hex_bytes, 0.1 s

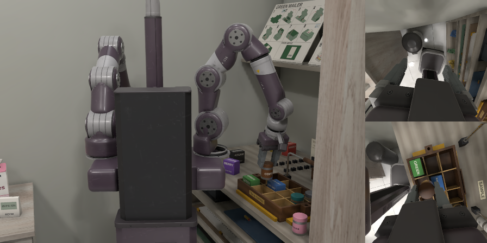R 298 460 1340, -10 94 34, 96 0 28, 42. L -260 473 1695, 0 100 0, 100 0 2, 94. Base. Camera 605, 0 22 97, 100 1 0

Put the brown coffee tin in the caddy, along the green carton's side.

71B7CA7C88148097C49937FA8027FD800800800000800800800
